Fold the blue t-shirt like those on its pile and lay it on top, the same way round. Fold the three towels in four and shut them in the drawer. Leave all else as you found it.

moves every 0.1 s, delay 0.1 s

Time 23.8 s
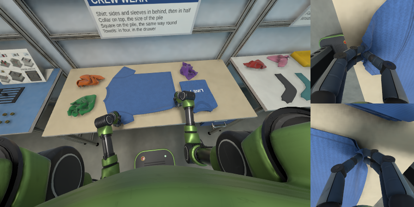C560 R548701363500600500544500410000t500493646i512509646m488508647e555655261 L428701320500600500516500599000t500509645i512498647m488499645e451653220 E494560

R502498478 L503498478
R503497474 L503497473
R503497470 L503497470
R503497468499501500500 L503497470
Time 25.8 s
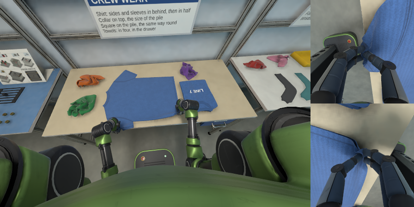C560 R549699344500600499543499410000t500493646i512509646m488508647e554655243 L430698307500600500516500599000t500509645i512498647m488499645e456649208 E494560

R500490501 L499476505
R500490502 L499475507
R500489503 L499473510
R500489504 L499473513
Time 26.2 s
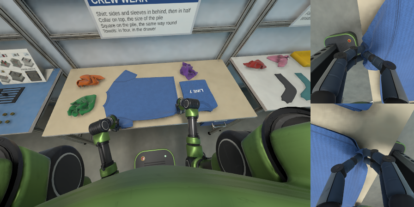C560 R549696345500600499543499410000t500493646i512509646m488508647e554655244 L429690309500600500516500599000t500509645i512498647m488499645e455650211 E494560

R500488504 L499473516
R500488506 L499473519
R500489507 L498473523
R500489508 L498473527
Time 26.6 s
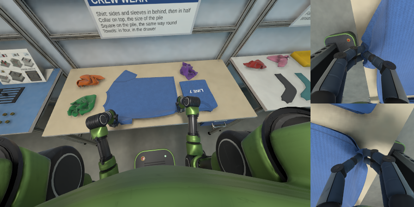C560 R549692347500600499543499410000t500493646i512509646m488508647e554656246 L429681314500600500516500599000t500509645i512498647m488499645e452653218 E494560

R500490509 L498474531
R500490510 L498476534500500499500
R500491511 L498478537
R499492512 L497480539
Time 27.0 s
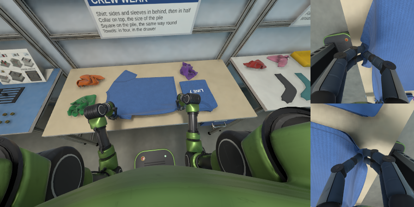C560 R549689350500600499543499410000t500493646i512509646m488508647e555656250 L428673325500600500516500599000t500509645i512498647m488499645e447655231 E494560

R499493513 L497483542500500500500
R499494513 L497486544
R500495515 L497490547
R500497515 L497493548
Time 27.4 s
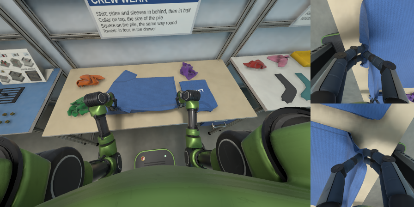C560 R549687354500600499543499410000t500493646i512509646m488508647e555656255 L428668337500600499516500599000t500509645i512498647m488499645e443655247 E494560

R500499515 L497496549
R499500515 L497500548
R499502515 L497504547
R499503515 L497507547
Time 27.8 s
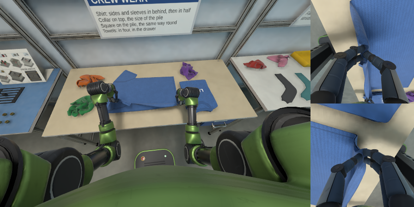C560 R549686359500600499543499410000t500493646i512509646m488508647e555655260 L426667355501600499516501599000t500509645i512498647m488499645e440653262 E494560

R500504514 L497511545
R500505513501500500500 L498513543
R500507512 L498517540
R500508511 L498519538
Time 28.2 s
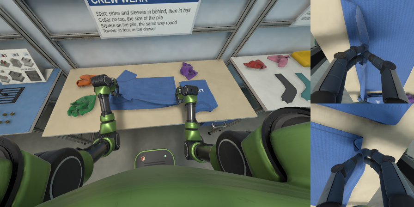C560 R549688364500600499543499410000t500493646i512509646m488508647e555655265 L425671370501600499516501599000t500509645i512498647m488499645e438649274 E494560

R500508510 L498521534
R499509509 L498523531
R499510508 L498524527
R500510507 L499525524
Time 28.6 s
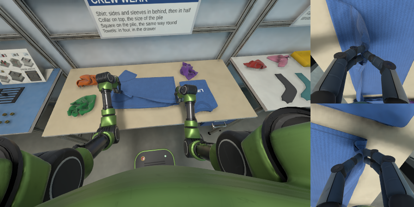C560 R548691368500600500543500410000t500493646i512509646m488508647e555654267 L425678382501600499516501599000t500509645i512498647m488499645e437645282 E494560

R500510506 L499526519
R500510505 L499526516
R500510504 L499526513
R500510503 L499524511
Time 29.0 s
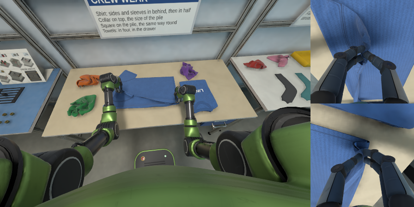C560 R548695370500600500543500410000t500493646i512509646m488508647e555654269 L424687389501600499516501599000t500509645i512498647m488499645e436643287 E494560

R500509502 L500524508
R500509501 L500523505
R500509500 L500522503
R500508500 L500519502
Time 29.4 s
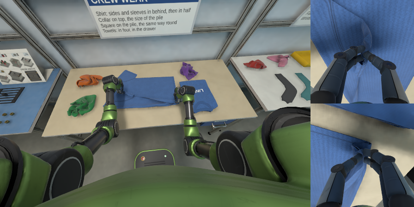C560 R548698371500600500543500410000t500493646i512509646m488508647e555654269 L424696392500600499516501599000t500509645i512498647m488499645e436641289 E494560

L500513500
hold
L500502499
hold
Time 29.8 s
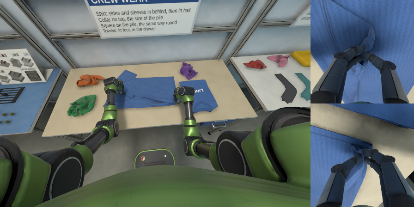C560 R548700371500600500543500410000t500493646i512509646m488508647e555654269 L424700392500600500516500599000t500509645i512498647m488499645e436641289 E494560

hold
hold
R500498498 L501489495
R501495497 L501479490
R501493495 L501471486
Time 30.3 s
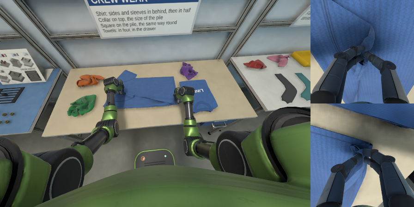C560 R548700371500600500543500410000t500493646i512509646m488508647e555654269 L424699391500600500516500599000t500509645i512498647m488499645e436641289 E494560

R501492494 L501467483
R500492494500499500500 L501466481
R500491494 L501465480
R501491493 L501467477
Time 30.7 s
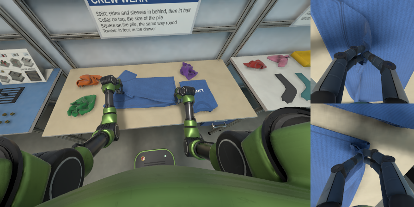C560 R548697370500600500543500410000t500493646i512509646m488508647e555654268 L424688386500600500516500599000t500509645i512498647m488499645e437644285 E494560

R501492492 L501468475
R501491490 L501469472
R501492489 L502470469
R501491488 L502472465
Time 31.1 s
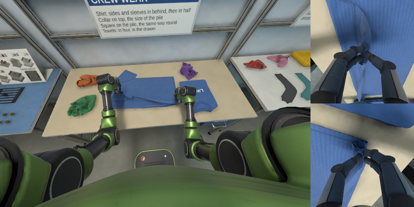C560 R549695367500600500544500410000t500493646i512509646m488508647e555654266 L425678378500600500516500599000t500509645i512498647m488499645e437646280 E494560

R501492486 L502473462
R501491485 L502475460
R501493484 L503478460
R501495484 L503483461
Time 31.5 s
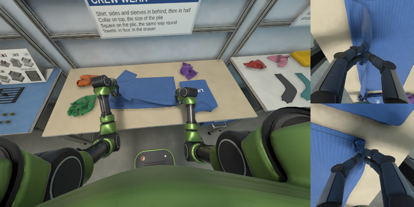C560 R549692363500600500544500410000t500493646i512509646m488508647e555655263 L426669366500600500516500599000t500509645i512498647m488499645e438649273 E494560

R501497483 L503489463
R501499482 L502493465
R501500480 L502496467
R501501481 L502497470
